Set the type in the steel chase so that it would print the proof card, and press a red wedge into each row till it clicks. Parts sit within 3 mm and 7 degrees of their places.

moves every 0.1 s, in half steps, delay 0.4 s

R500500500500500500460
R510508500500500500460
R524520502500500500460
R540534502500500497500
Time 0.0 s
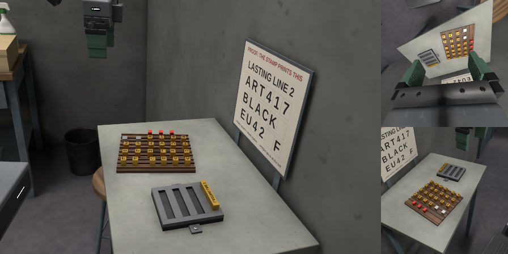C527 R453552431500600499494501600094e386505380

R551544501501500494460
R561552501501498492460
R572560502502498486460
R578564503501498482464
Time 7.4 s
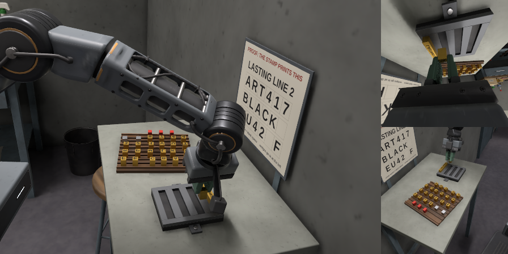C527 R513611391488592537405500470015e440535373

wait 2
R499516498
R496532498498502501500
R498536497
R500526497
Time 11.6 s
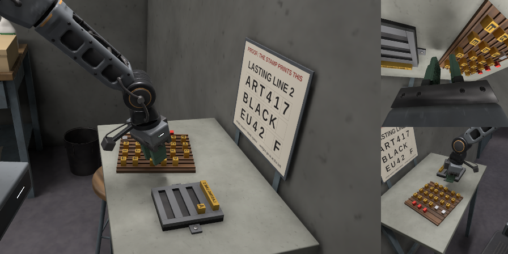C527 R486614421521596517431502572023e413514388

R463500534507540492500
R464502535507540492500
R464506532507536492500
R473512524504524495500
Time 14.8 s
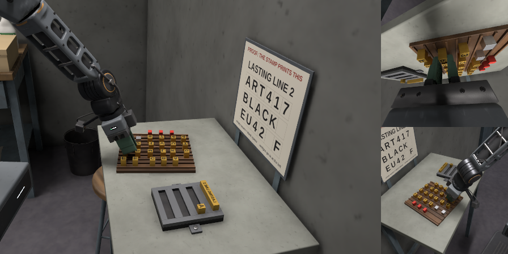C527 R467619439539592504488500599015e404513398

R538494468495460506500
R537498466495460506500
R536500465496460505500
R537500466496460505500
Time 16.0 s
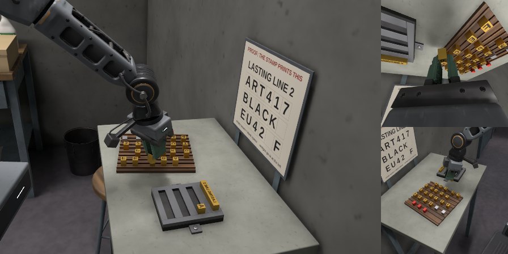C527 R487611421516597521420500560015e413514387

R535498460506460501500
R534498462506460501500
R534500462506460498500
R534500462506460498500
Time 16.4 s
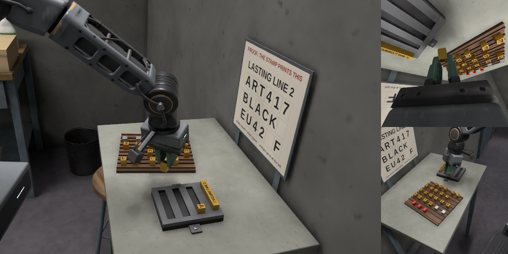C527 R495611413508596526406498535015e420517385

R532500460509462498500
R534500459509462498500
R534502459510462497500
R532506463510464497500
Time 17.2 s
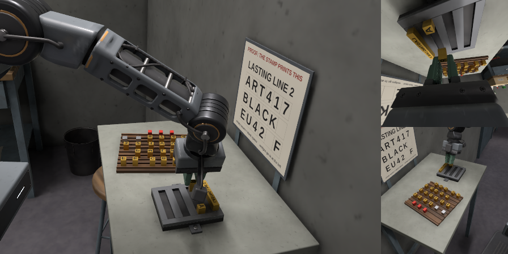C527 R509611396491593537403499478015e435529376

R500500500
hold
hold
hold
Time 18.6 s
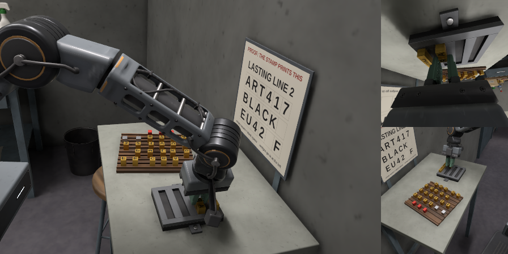C527 R512620392488592537404499471015e442537374

R500502500498500501508
hold
hold
hold
hold
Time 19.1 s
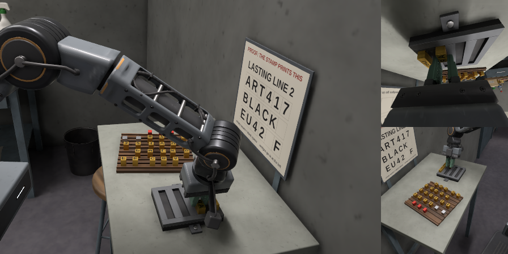C527 R512621392488592537404499471015e442538374

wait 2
R501480504
R499462511500502500500
R497462525496514501500
R498478540491530502500
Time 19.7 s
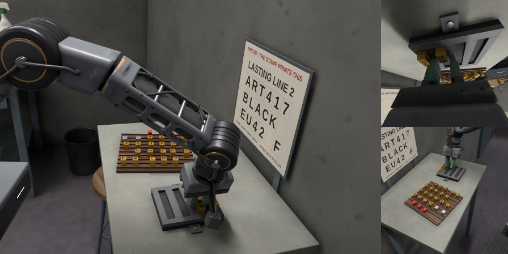C527 R512621392487592537404498471023e442538374

R499488548490538503500
R499494548491538502500
R499498548491538502500
R499500551493540500500
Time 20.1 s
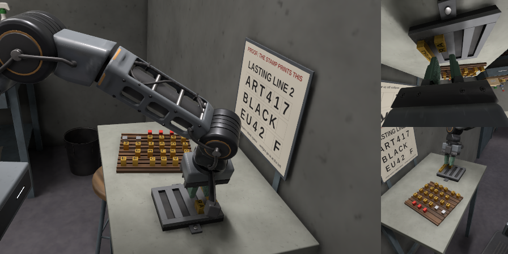C527 R512616394488592537404498473023e440535375

R498500550493540500500
R498500547494538499500
R498500547494540499500
R499500548494540499500
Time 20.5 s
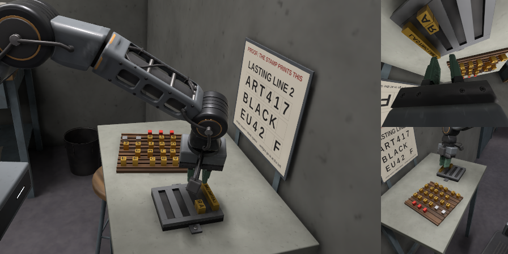C527 R512614405497595531400496503023e437531381

R498500547496540498500
R498500547498540497500
R497500545498540497500
R497500545499540496500
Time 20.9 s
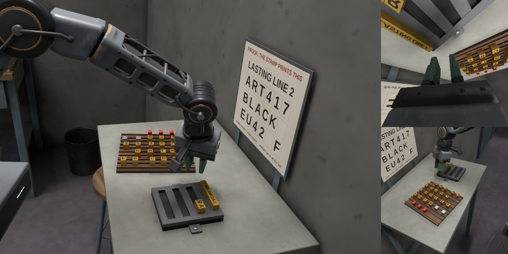C527 R512614415506596526405497532023e434529386

R497498545499540496500
R497498545502540496500
R497500545502540496500
R496500544504540495500
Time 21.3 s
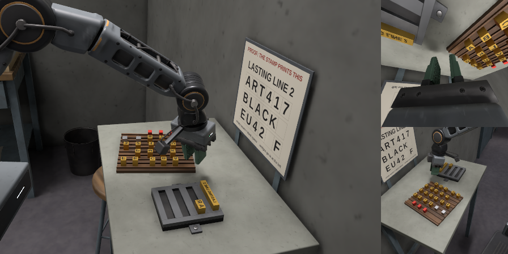C527 R511614424514597521417500555023e432528392

R496498544502540493500
R493498543504540492500
R494500545504538492500
R493500543507538492500
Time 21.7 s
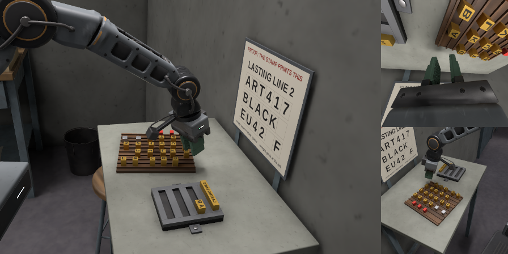C527 R511614434522596516436502577023e430528397

R495502542507540492500
R495506539507538492500
R496512531505522494500
R497514520503508498500
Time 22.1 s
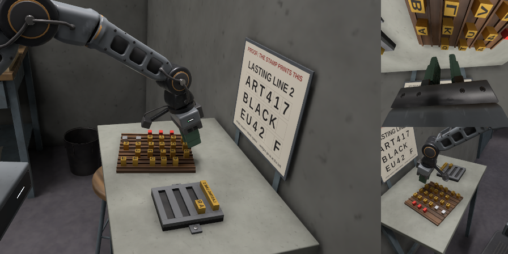C527 R509614444532594509464503593023e427529402

R499510508
hold
hold
R499498498
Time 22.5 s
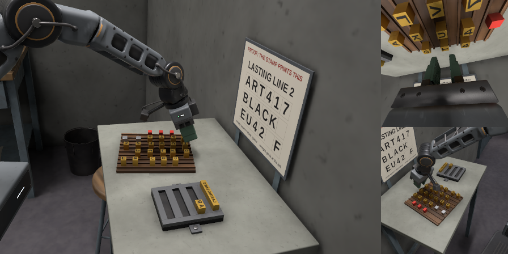C527 R509615452538592505487501599023e426531407

hold
hold
hold
R503512498
R505524496
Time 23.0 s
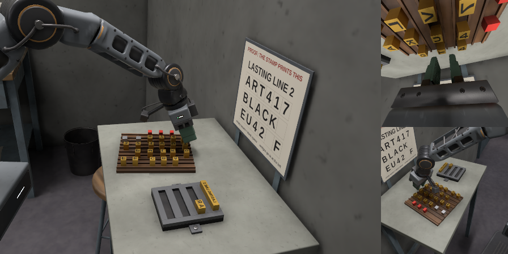C527 R508616454539592505488500599023e427532408

R503526498
R502518499
hold
hold
R500500500
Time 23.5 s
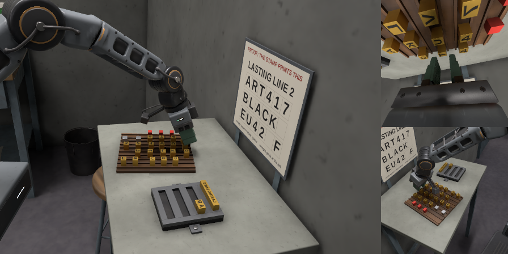C527 R508618453539592505488500599023e428533409

hold
R500500500500500500477
hold
hold
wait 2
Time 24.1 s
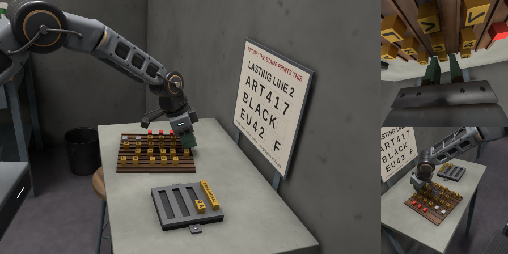C527 R509621453539592505488500599023e428534409

hold
hold
hold
R500482500
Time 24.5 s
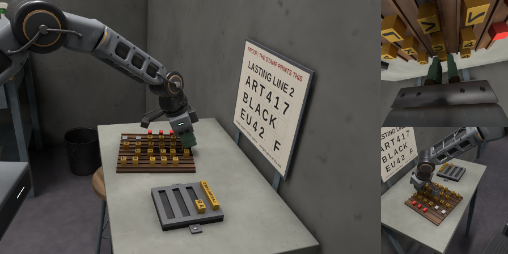C527 R509621453539592505488500599015e428534409

R499464498500498500500
R500456493497484502500
R502460486493470508500
R505472474495462509500
R505482464495460509500
R504492459495462506500
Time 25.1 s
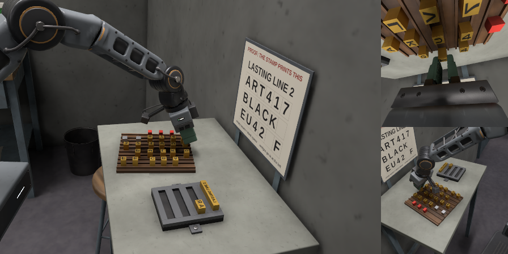C527 R509617453539592505488500599015e427532408

R503498458495462506500
R504500456496460505500
R504498456496460505500
R501500456496460505500
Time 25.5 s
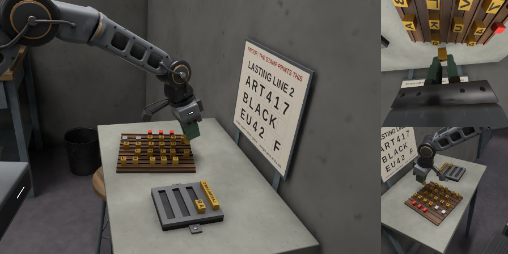C527 R510611447530595511460502592015e427529404

R501500456499460506500
R503500455501460504500
R503500455500460503500
R500500454500460503500
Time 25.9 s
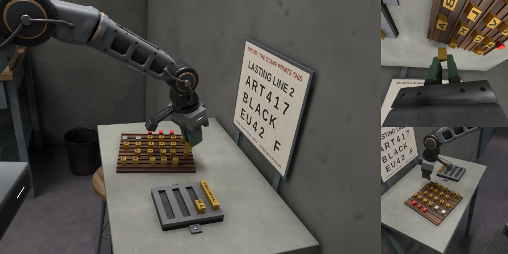C527 R510611438523596516436502576015e429528398

R500500454502460503500
R500500454504460502500
R500500454504460502500
R502500453504460499500
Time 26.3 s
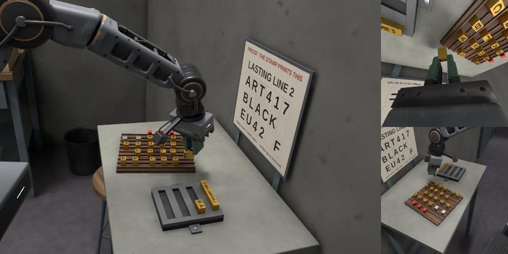C527 R511611428514597521416500555015e430527393

R501500452504460499500
R501498452506460501500
R501498452507460500500
R501500452509460498500
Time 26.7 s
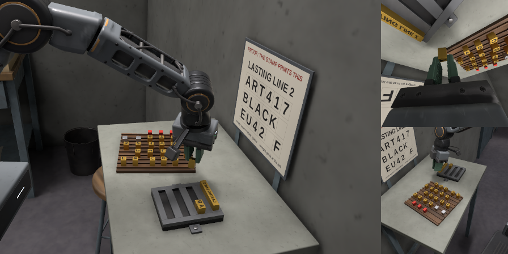C527 R510611419505596527404497528015e432528388

R499500450509460498500
R499502450510462497500
R501506452510464497500
R502512466506478498500
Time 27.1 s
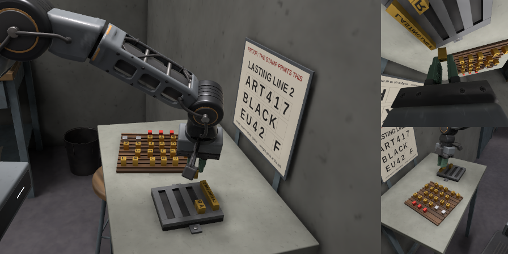C527 R511611410498595532400497502015e435529383

R501516482
R501512492
hold
R500500500
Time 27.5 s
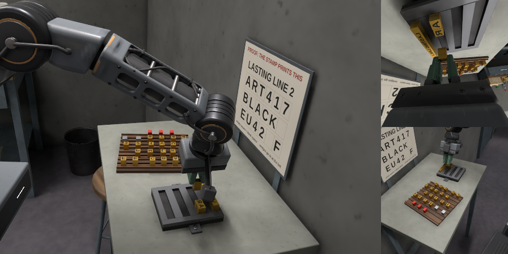C527 R511611399490592537403500474015e438532377

hold
hold
hold
R502514499500498500500
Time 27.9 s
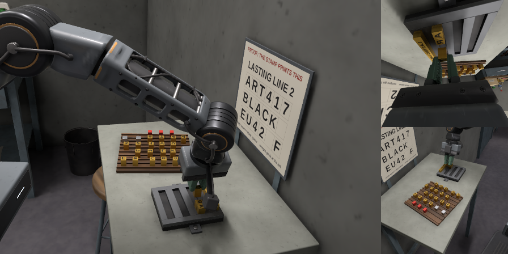C527 R511614396489592537404500471015e439533376

R502526499
R502528499
R500522497
R500518497
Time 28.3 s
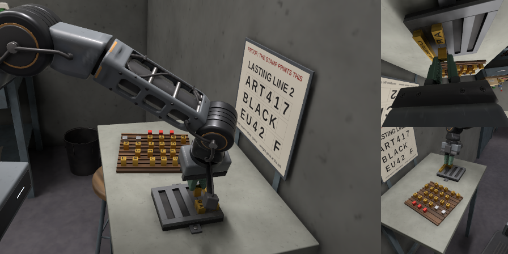C527 R511614397489592537404500471015e439533376

R502516496
hold
hold
R500502500
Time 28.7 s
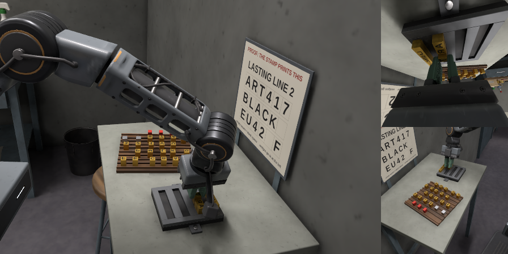C527 R511619396488592537405500470015e441535376

hold
R500502500500500500510
R500502500500500500508
hold
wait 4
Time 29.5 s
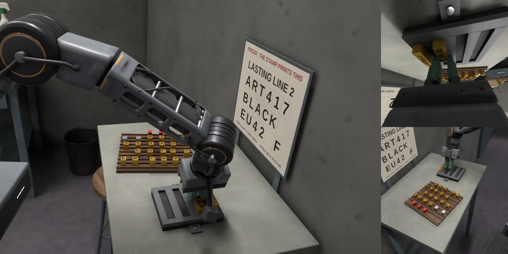C527 R511620396489592537404500470015e441536376

hold
R498480504
R499462511498504501500
R499462528496516501500
R499478544492530503500
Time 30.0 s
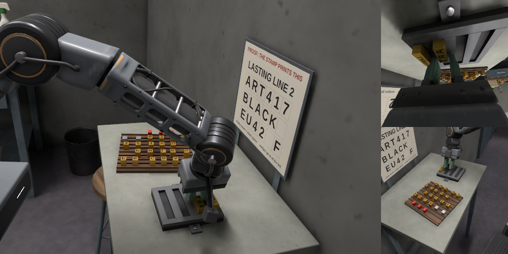C527 R511621396489592537404500470023e441536376

R497488552490538503500
R499494554490538503500
R500498556491538502500
R499502554493540500500
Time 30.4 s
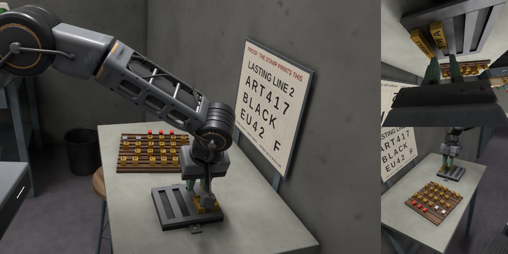C527 R511615400491593536402499478023e439534377

R499500554494540499500
R499500551494540499500
R500500553494540499500
R499500551494540499500
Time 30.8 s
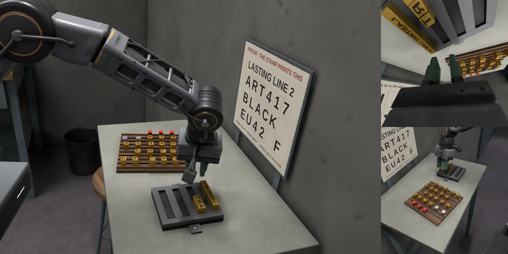C527 R511614412499595531400497507023e436531383

R497500552497540500500
R497500552499540498500
R498500550498540497500
R498500550499540496500
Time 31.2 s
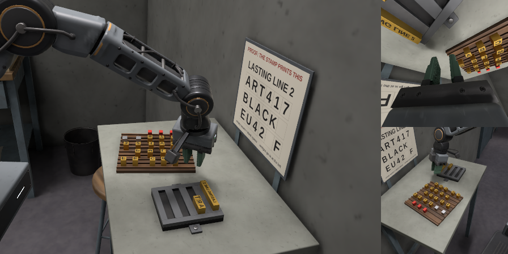C527 R511614423508596525407498535023e433529389

R498500550500540497500
R497498548502540496500
R497498548501540494500
R495498549502540493500
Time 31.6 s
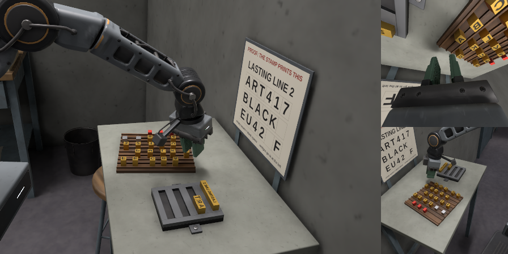C527 R510614434516597520421501561023e431529395

R495500549504540495500
R494498548505540494500
R495498546505540494500
R494500548507540492500
